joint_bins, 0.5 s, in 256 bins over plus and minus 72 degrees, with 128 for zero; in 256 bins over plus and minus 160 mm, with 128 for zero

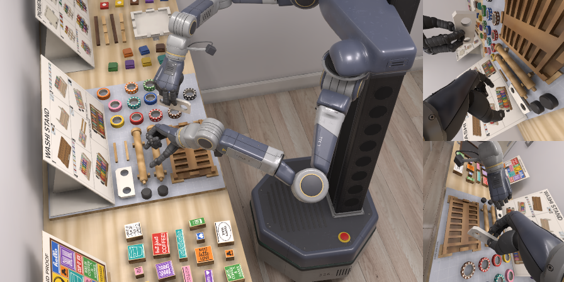R joints 18 78 -71 81 73 -70 -5, 542 29 171, 5 -6 -100, 47 88 -3, 3, tips 15 37 124, 24 54 126, 6 55 125, -10 42 56, -22 42 51. L joints 55 58 -76 92 61 -45 -75, 628 203 130, 78 19 -60, -16 98 11, 42, tips 15 -8 124, 15 -85 126, 6 -44 74, -10 -41 65, -22 -40 60. Torso joints 545. Base. Camera 568 1299 1476, -7 -64 -77, -99 13 -2

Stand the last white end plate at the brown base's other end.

141 114 120 141 135 139 73 0 128 128 128 128 128 128 128 128 128 128 128 128 128 128 128 92 144 145 54 179 105 92 110 128 128 128 128 128 128 128 128 128 128 128 128 128 128 128 128 128 128 128
